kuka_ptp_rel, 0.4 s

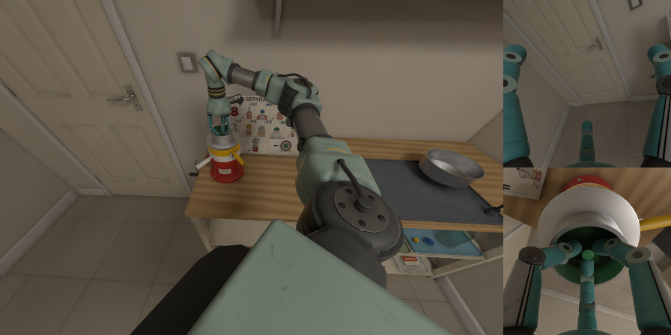R joints 93 58 -83 76 -134 123 30, 535 -456 229, 1 0 -100, -57 82 0, 16, tips 0 -17 146, 15 8 146, -13 8 147. L joints 65 60 -14 144 -133 79 -68, 440 185 518, 80 -60 -9, -60 -80 3, 142, tips 0 82 147, 71 -41 147, -71 -41 147. Torso joints 380. Base. Head -52 45. Camera 76 -64 617, 43 -56 -71, -79 -62 0

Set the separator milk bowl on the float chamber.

R: PTP_REL {A1 4.23, A2 -0.71, A3 -1.79, A4 -1.18, A5 -0.64, A6 3.64, A7 -2.46}
R: GRIP(18.4)
R: SET_thumb({thumb_x 0.0, thumb_y 0.0, thumb_z 1.0})
R: SET_middle({middle_x -2.4, middle_y 1.2, middle_z 0.3})
